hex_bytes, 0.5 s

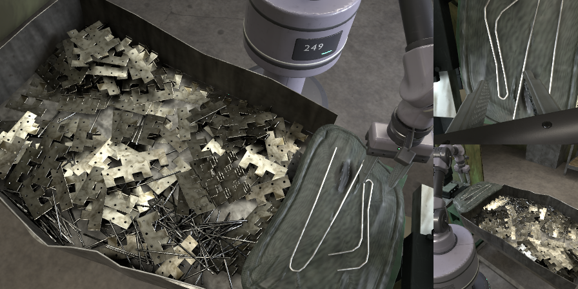R 347 783 395, -2 99 -12, -99 0 17, 48. Camera 1042, 1 86 52, 100 -1 0

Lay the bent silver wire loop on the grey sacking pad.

80080080080480B801892
